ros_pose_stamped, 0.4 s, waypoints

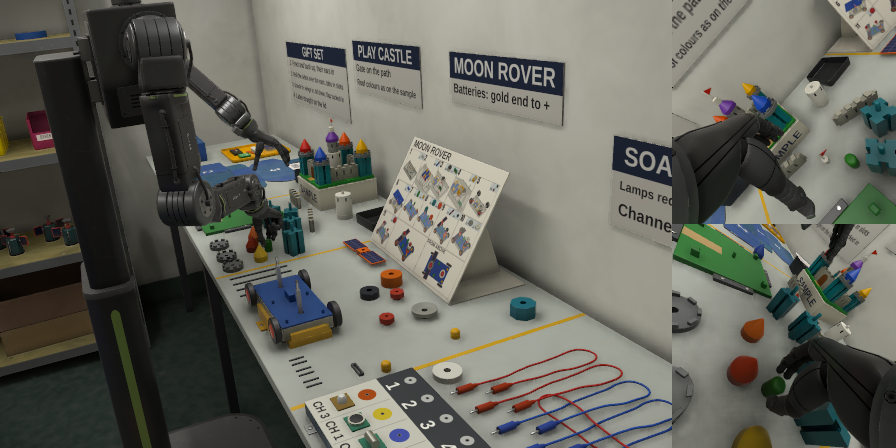R 300 90 833, 0 -1 -100, 70 72 0, 30, tips 12 18 105, 20 61 105, 5 61 105, -8 34 55, -18 33 50. L 410 357 962, 0 0 -100, -98 18 0, 81, tips 13 10 103, 18 -89 104, 3 -90 105, -11 -90 102, -24 -88 86. Base. Camera -78 -1470 1451, 33 88 -35, 92 -38 -9
right_pose: {position: {x: 0.3003, y: 0.0904, z: 0.8334}, orientation: {x: 0.376, y: 0.926, z: -0.003, w: 0.002}}
right_gripper: {position: 0.0303}
right_thumb: {thumb_x: 0.0122, thumb_y: 0.0179, thumb_z: 0.1047}
right_index: {index_x: 0.0195, index_y: 0.0607, index_z: 0.1053}
right_middle: {middle_x: 0.0055, middle_y: 0.0610, middle_z: 0.1048}
right_ring: {ring_x: -0.0085, ring_y: 0.0336, ring_z: 0.0553}
right_little: {little_x: -0.0178, little_y: 0.0332, little_z: 0.0501}
left_pose: {position: {x: 0.4102, y: 0.3575, z: 0.9619}, orientation: {x: 0.641, y: -0.768, z: 0.000, w: 0.003}}
left_gripper: {position: 0.0806}
left_thumb: {thumb_x: 0.0126, thumb_y: 0.0104, thumb_z: 0.1033}
left_index: {index_x: 0.0177, index_y: -0.0891, index_z: 0.1042}
left_middle: {middle_x: 0.0034, middle_y: -0.0896, middle_z: 0.1052}
left_ring: {ring_x: -0.0105, ring_y: -0.0901, ring_z: 0.1021}
left_little: {little_x: -0.0237, little_y: -0.0879, little_z: 0.0857}
base: {forward: 0.0000, left: 0.0000, turn_left: 0.000}

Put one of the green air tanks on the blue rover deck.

right_pose: {position: {x: 0.3008, y: 0.0902, z: 0.8234}, orientation: {x: 0.376, y: 0.926, z: -0.002, w: 0.003}}
right_gripper: {position: 0.0144}
right_thumb: {thumb_x: 0.0128, thumb_y: 0.0263, thumb_z: 0.1047}
right_index: {index_x: 0.0195, index_y: 0.0521, index_z: 0.1053}
right_middle: {middle_x: 0.0055, middle_y: 0.0520, middle_z: 0.1050}
right_ring: {ring_x: -0.0086, ring_y: 0.0337, ring_z: 0.0551}
right_little: {little_x: -0.0176, little_y: 0.0333, little_z: 0.0502}
left_pose: {position: {x: 0.4101, y: 0.3577, z: 0.9618}, orientation: {x: 0.641, y: -0.768, z: 0.000, w: 0.003}}
base: {forward: -0.0001, left: -0.0001, turn_left: 0.000}
